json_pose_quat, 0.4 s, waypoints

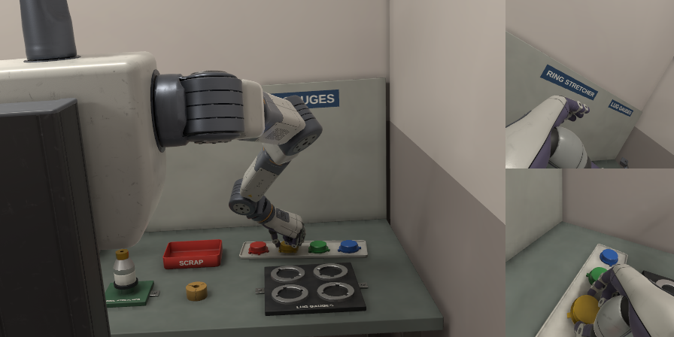R 672 -349 28, 44 -1 -90, -1 -100 0, 26, tips 15 18 124, 15 75 125, 6 44 72, -10 40 64, -21 39 58. L 617 67 346, 5 -98 -20, -94 3 -34, 96, tips 15 12 123, 21 -106 124, 4 -106 125, -13 -107 122, -28 -104 102. Base. Camera -833 -310 654, 96 3 -26, 1 -100 -6
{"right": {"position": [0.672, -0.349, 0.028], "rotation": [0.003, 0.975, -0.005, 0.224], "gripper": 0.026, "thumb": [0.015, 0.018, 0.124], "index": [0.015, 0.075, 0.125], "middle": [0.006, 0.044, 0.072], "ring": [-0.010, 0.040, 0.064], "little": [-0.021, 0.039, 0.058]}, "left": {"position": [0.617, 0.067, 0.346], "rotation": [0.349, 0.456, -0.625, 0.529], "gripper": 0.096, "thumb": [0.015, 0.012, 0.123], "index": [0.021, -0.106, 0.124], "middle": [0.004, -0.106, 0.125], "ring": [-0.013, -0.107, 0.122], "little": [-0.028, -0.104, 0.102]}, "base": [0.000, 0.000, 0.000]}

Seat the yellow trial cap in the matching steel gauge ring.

{"right": {"position": [0.633, -0.347, 0.058], "rotation": [0.045, 0.954, -0.199, 0.220], "gripper": 0.010, "thumb": [0.015, 0.024, 0.124], "index": [0.015, 0.069, 0.124], "middle": [0.006, 0.044, 0.068], "ring": [-0.010, 0.040, 0.062], "little": [-0.021, 0.040, 0.055]}}
